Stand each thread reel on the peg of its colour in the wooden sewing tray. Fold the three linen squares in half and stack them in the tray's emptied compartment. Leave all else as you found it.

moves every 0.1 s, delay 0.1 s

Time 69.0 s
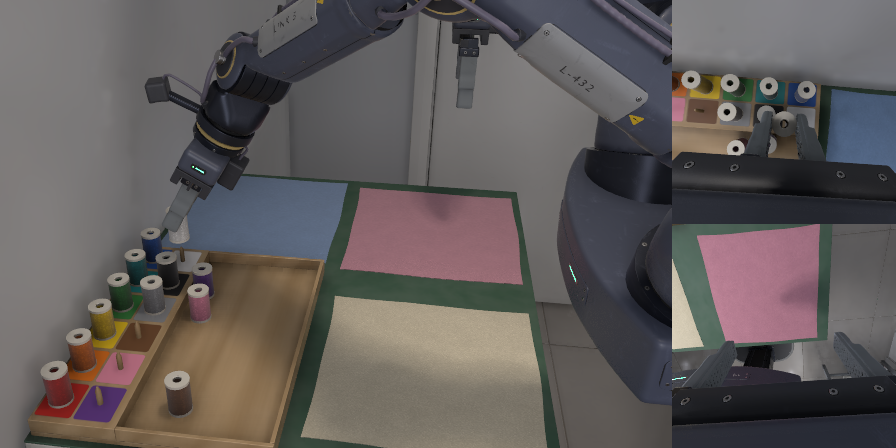C530 R547591498500600500513500599110e610491518 L449618455451587506513501599025e524528404

L499518507
L501512499501500501500
hold
L501499499
hold
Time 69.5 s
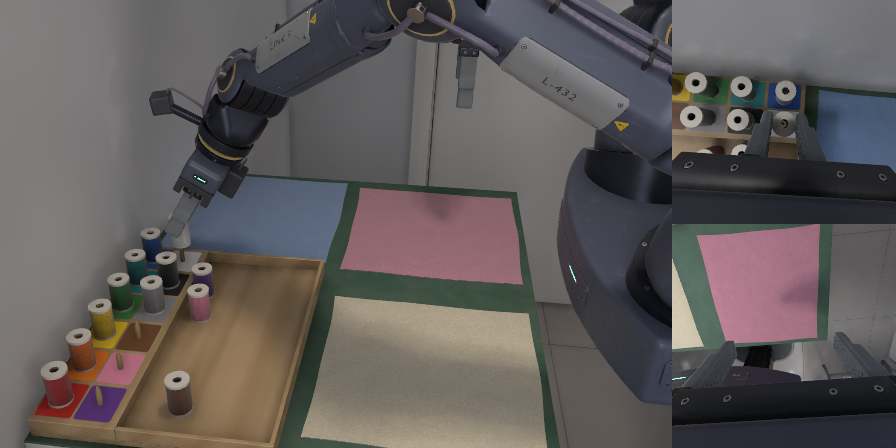C530 R547591498500600500513500599110e610491518 L448624459451587507513500599025e523531406

L500500499
L501504499
L501509499
L501511500
L500510500
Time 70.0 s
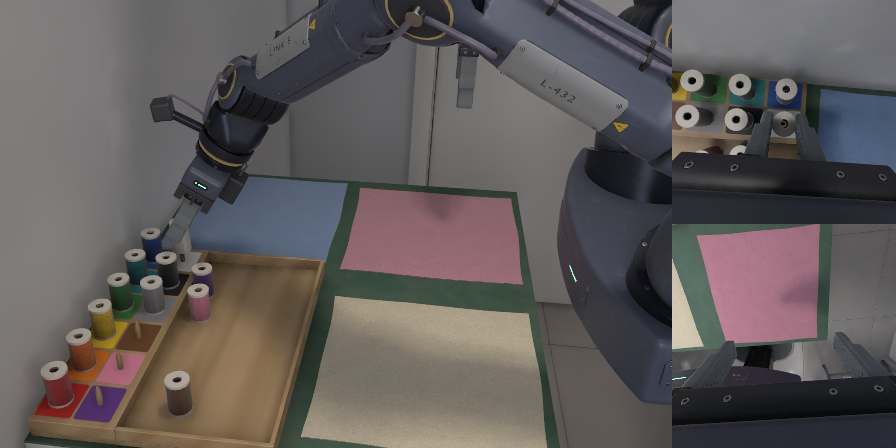C530 R547591498500600500513500599110e610491518 L448627458451587507513500599025e523532407

L501510500
L501510499
L501506499
hold
hold
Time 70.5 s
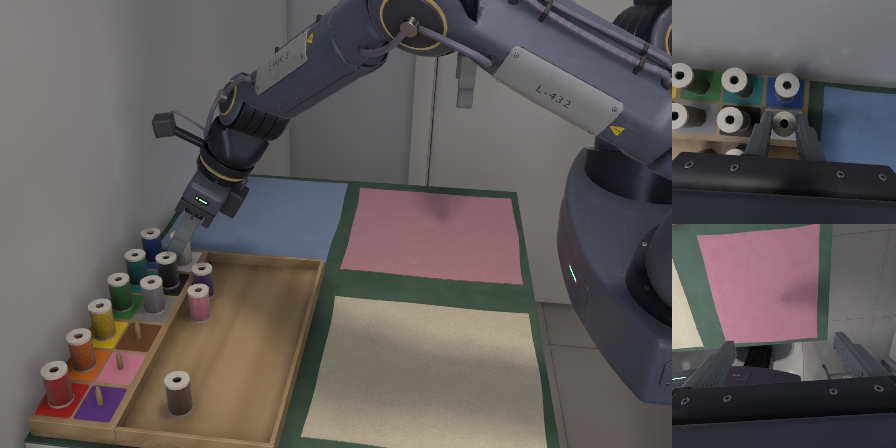C530 R547591498500600500513500599110e610491518 L448631459450587507513500599025e522535409

L501500499500500500511
hold
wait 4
L501498500
hold
hold
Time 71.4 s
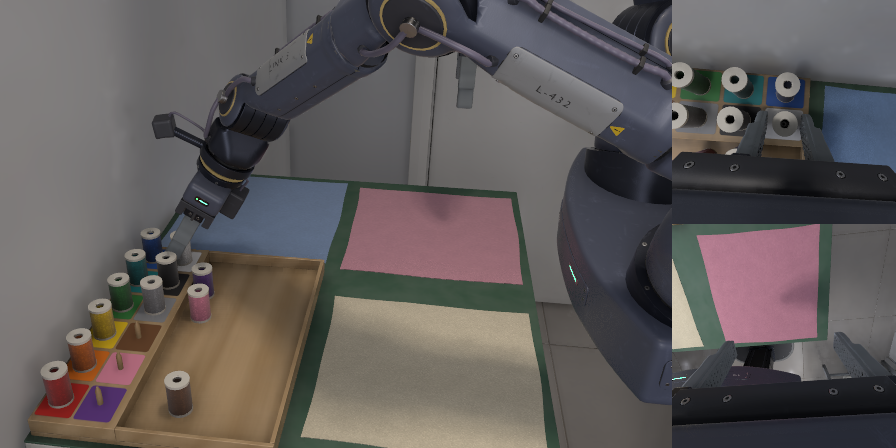C530 R547591498500600500513500599110e610491518 L448632458451587506513500599036e522535409

hold
L501488499
L502478498
L507477490e505483486
L514484479e507480481
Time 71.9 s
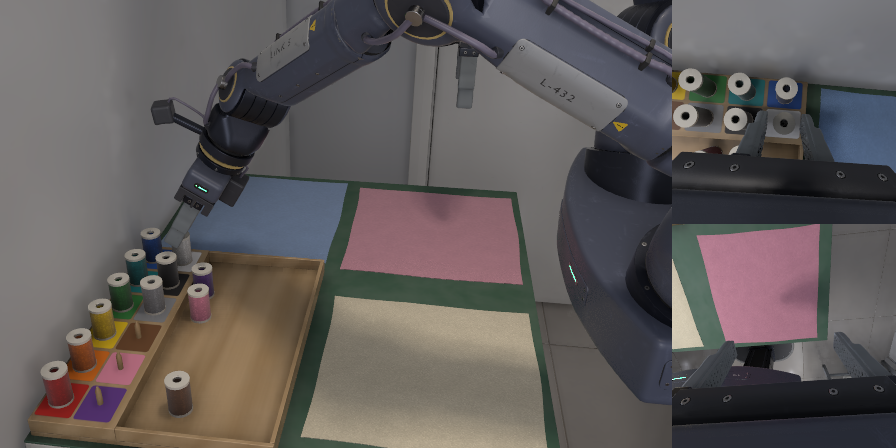C530 R547591498500600500513500599110e610491518 L449626458450587507513500599036e523533407

L520494469
L522503466
L516511476
L507517489
L502519498
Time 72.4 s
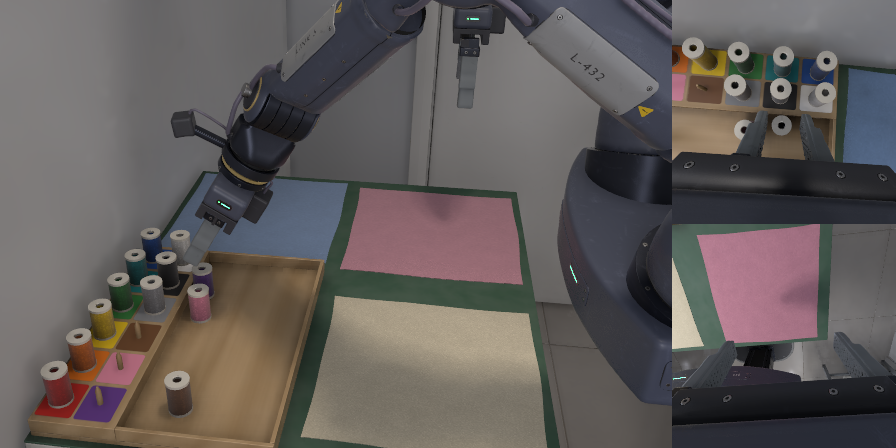C530 R547591498500600500513500599110e610491518 L457626445450587507513500599036e527523399

L501518500
L501515500
L501513499
L501508499
hold
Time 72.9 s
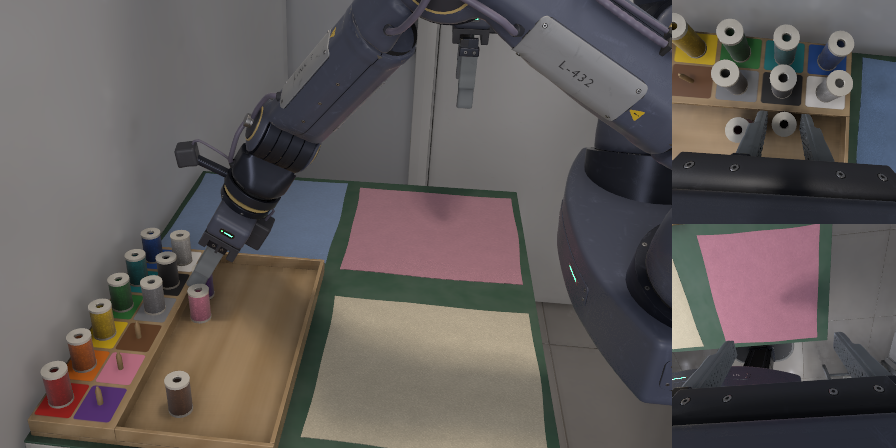C530 R547591498500600500513500599110e610491518 L457635445451587507513500599036e525527403

hold
L501499500
L501499500500500500497
hold
hold
L501499499500500500497
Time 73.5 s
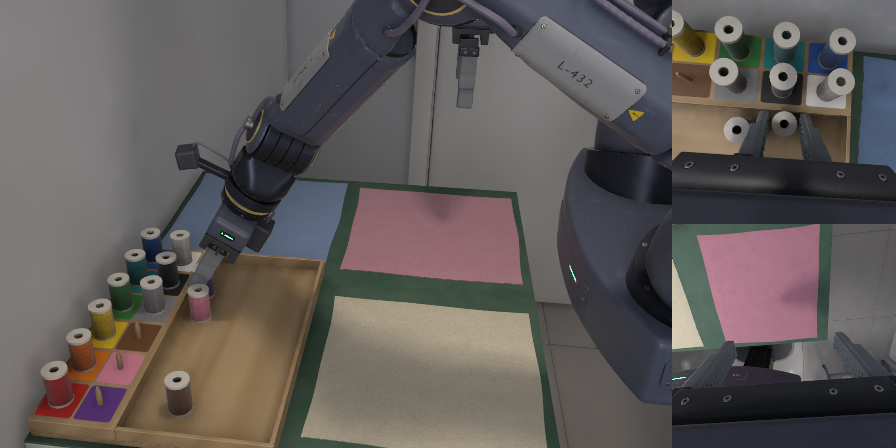C530 R547591498500600500513500599110e610491518 L457636445451587507513500599033e525527404

hold
L501499499500500500497
hold
L501500500500500500497
hold
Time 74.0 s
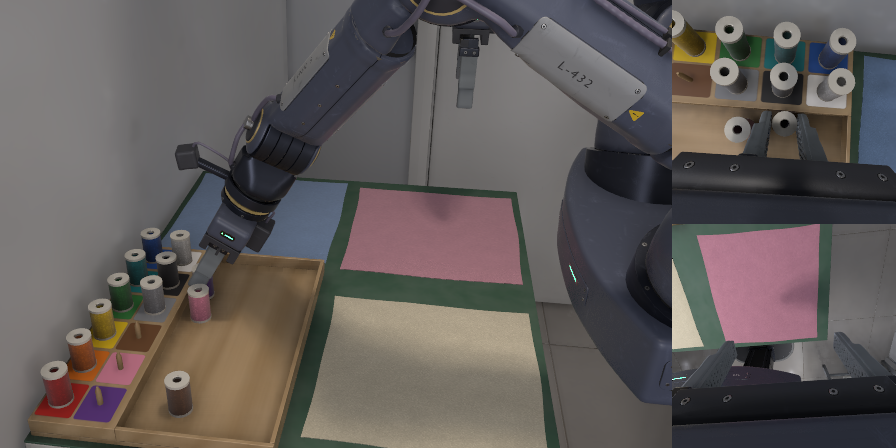C530 R547591498500600500513500599110e610491518 L457635445451587506513500599025e525527403

L501500500500500500497
hold
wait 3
L501485499
L501471499
L500465499
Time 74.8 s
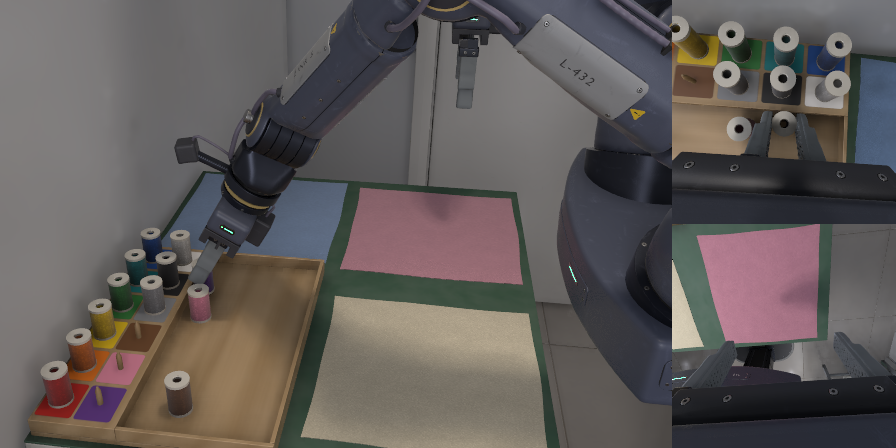C530 R546591498500600500513500599110e610491518 L457632445451587506513500599025e526526403

L500466498
L496471489e505489479
L492478476e503493474
L488489463e501497471
L486495455e500500468
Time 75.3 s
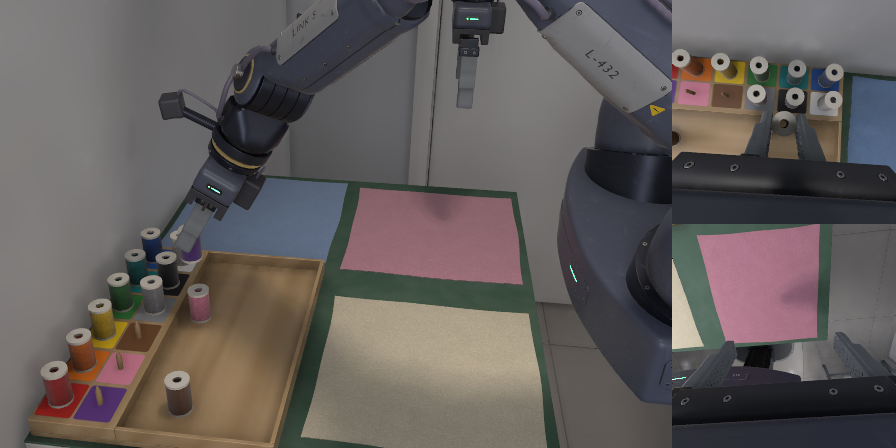C530 R547591498500600500513500599110e610491518 L455617438451587506513500599025e529519393

L484499451e499503467
L484500453e499506468
L484499451
L484499452
L484499451
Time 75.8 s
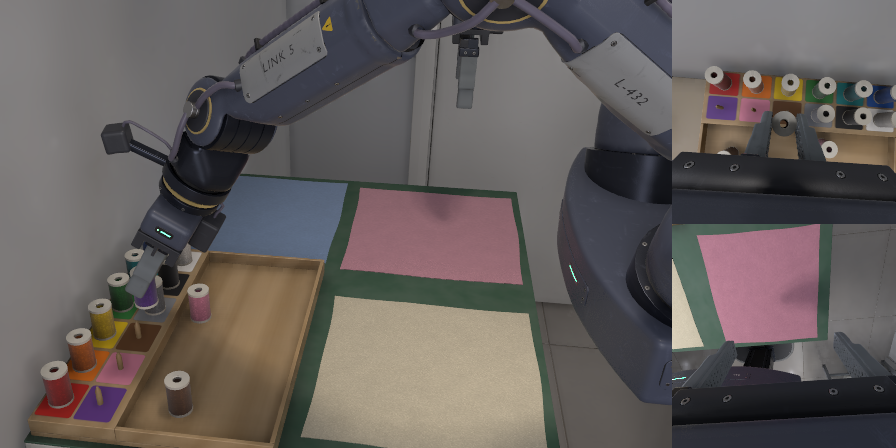C530 R547591498500600500513500599110e610490518 L447617413451587506513500599025e530520376

L485500452
L487504458
L489509466
L494515482
L499517494500500501500
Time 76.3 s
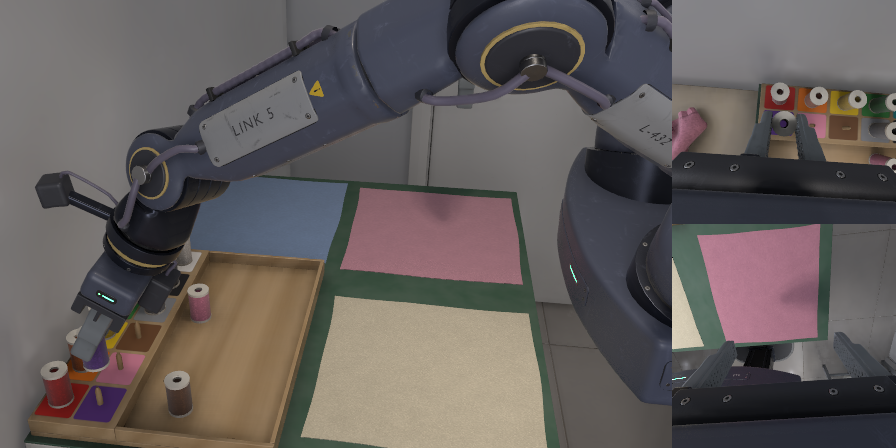C530 R547591498500600500513500599110e610490518 L439621390451587507513500599025e529528361

L501512500
hold
hold
hold
L501504500
L501509500
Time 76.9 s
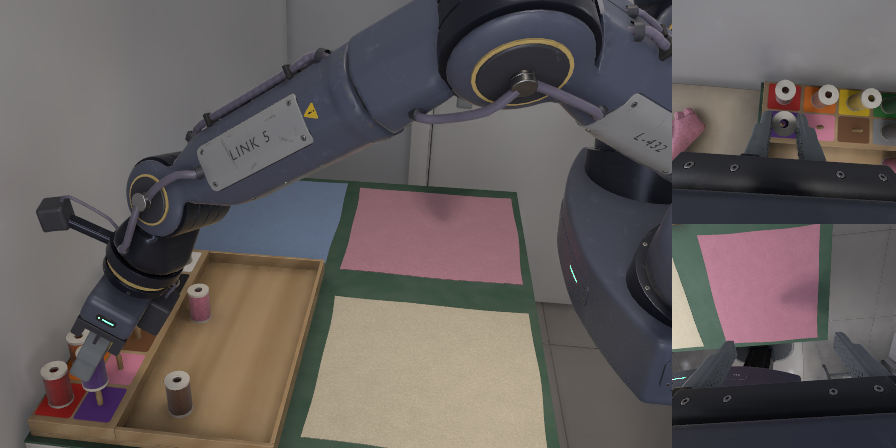C530 R547591498500600500513500599110e610490518 L439624390450587507513500599025e528529362

L501511500
L501511500e496509499
L501510500
L501510499
hold
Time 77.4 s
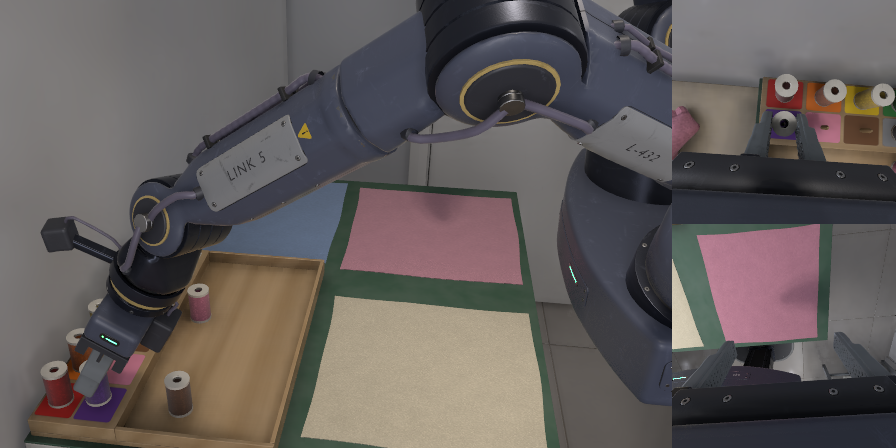C530 R547591498500600500513500599110e610491518 L439630390450587507513500599025e526532362

L501502500
hold
hold
L501500501500500500511
hold
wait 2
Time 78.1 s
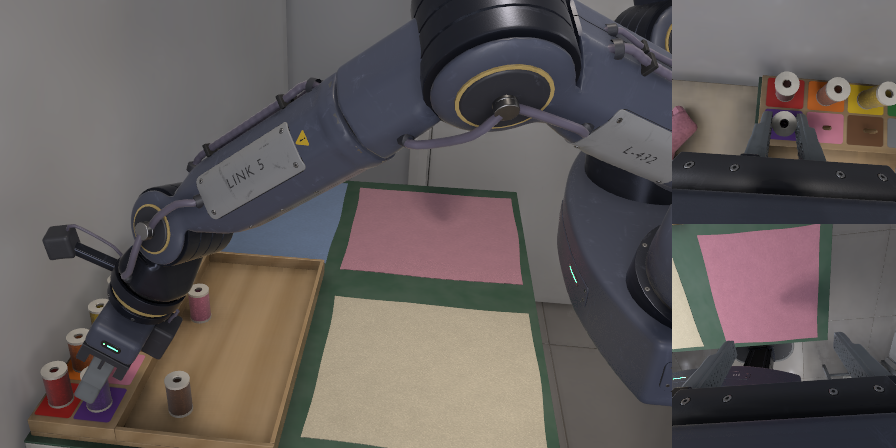C530 R547591498500600500513500599110e610491518 L439632390450587506513500599032e526533362

hold
hold
L501498500
hold
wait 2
L501487500
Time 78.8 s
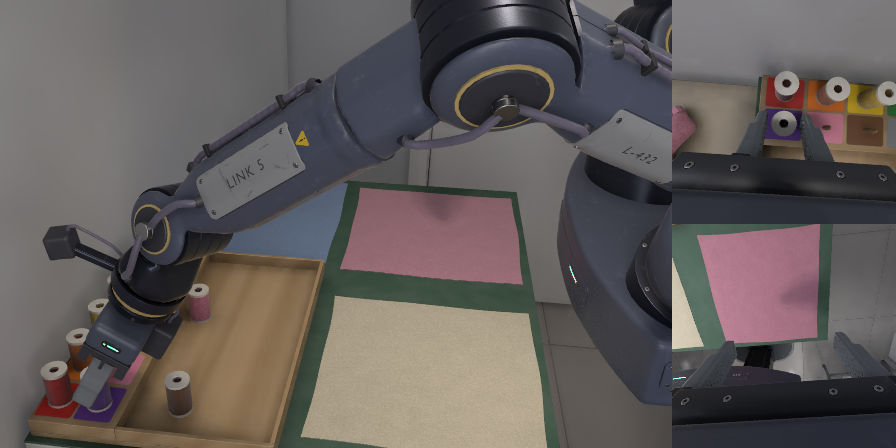C530 R547591498500600500513500599110e610491518 L439632390450587507513500599036e526533362

L503477500
L515476501
L529485503
L540493504
L546500505
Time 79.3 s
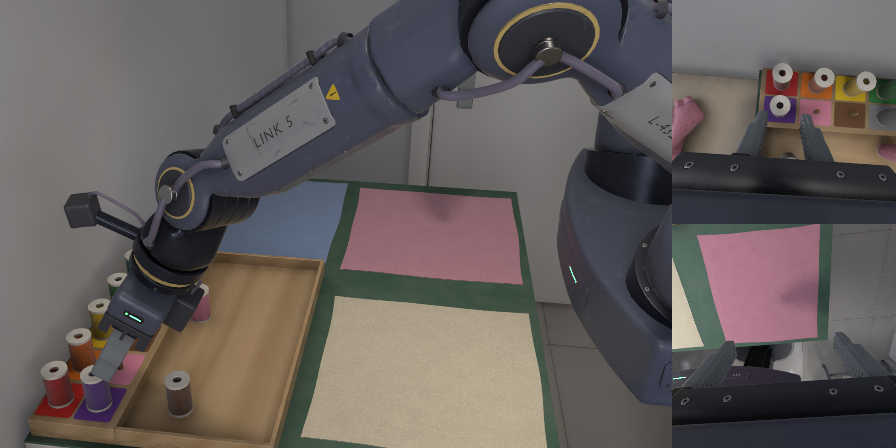C530 R547591498500600500513500599110e610491518 L450623391450586507513500599036e533521363

L534510504
L518518502
L507521501e490506511
L503519500e490508509
L501516499e490507512
